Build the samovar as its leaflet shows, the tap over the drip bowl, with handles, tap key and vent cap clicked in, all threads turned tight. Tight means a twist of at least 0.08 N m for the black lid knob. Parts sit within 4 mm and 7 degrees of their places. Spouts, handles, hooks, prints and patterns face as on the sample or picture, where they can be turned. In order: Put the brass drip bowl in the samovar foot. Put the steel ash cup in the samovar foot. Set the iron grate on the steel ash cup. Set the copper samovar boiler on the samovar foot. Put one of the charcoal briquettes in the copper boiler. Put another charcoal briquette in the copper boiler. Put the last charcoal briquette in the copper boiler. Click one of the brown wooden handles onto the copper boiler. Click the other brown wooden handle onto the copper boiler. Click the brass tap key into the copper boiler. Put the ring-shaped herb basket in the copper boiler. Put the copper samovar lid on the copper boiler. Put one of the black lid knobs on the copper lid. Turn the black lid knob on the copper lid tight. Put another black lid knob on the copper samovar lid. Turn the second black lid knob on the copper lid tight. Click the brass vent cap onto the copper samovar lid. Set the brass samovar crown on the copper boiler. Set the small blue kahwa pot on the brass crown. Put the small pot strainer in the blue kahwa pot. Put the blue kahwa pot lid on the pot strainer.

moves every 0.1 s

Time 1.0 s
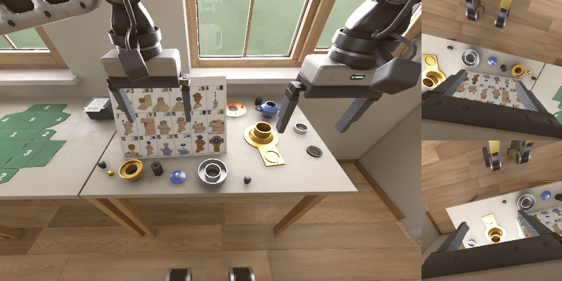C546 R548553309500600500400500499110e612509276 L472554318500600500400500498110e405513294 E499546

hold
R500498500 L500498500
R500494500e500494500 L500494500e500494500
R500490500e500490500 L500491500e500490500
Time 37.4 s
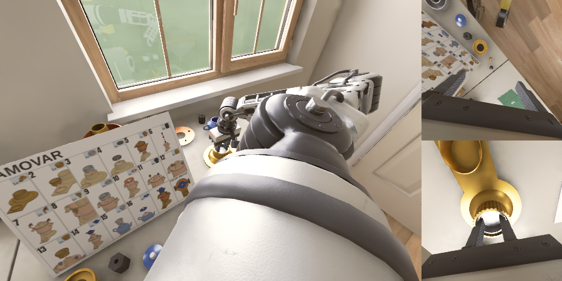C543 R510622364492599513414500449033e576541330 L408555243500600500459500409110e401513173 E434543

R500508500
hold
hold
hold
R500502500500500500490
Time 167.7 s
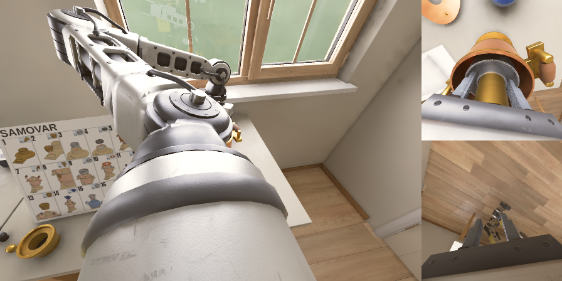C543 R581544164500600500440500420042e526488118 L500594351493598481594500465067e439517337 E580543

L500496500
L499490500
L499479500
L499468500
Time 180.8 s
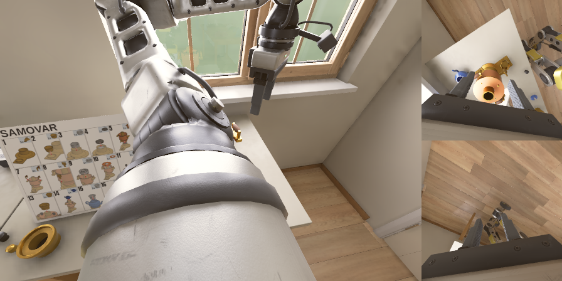C543 R581545164500600500440500420042e527488118 L530552337500600500447500415073e459507348 E580543

hold
B500500504
B499500512
B498500520
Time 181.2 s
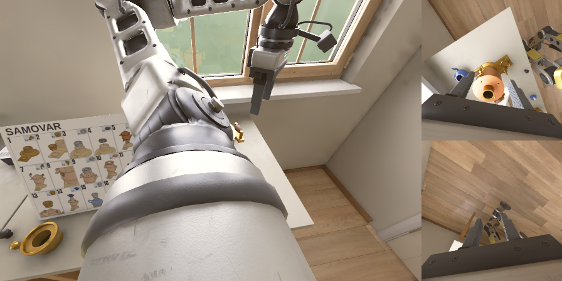C543 R581545164500600500440500420042e526488117 L530552338500600500447500415073e460507349 E580543

L499500500 B498500528
R500500501 B498500536
B497500544
B496500551
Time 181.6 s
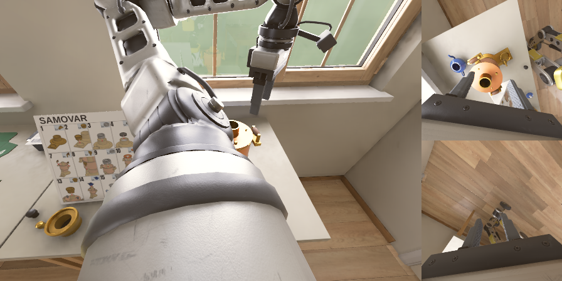C543 R582545165499600500440500420042e525488117 L530552338500600500447500415073e461507349 E580543

L499500500 B496500557
B495500563
R501500500 B495499568
B495499572
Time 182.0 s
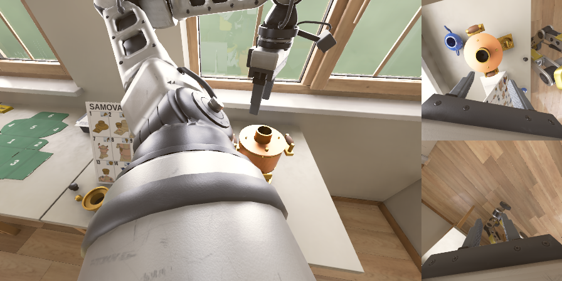C543 R582545165500600500440500420042e524488117 L530552338500600500447500415073e462507349 E580543

B495500576
B494500579
L499500501 B494500581
B494499583
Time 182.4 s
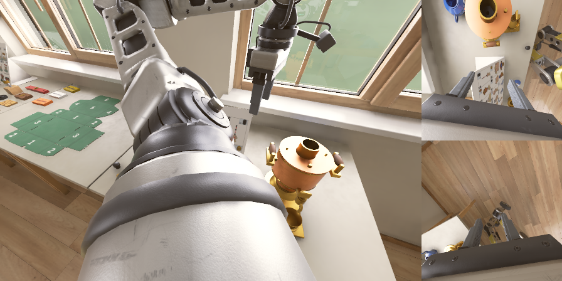C543 R582545165499600500440500420042e524488117 L529552338500600500447500415073e463507349 E580543

R500500500 B494499583
B494499582
B494500581
B494500579
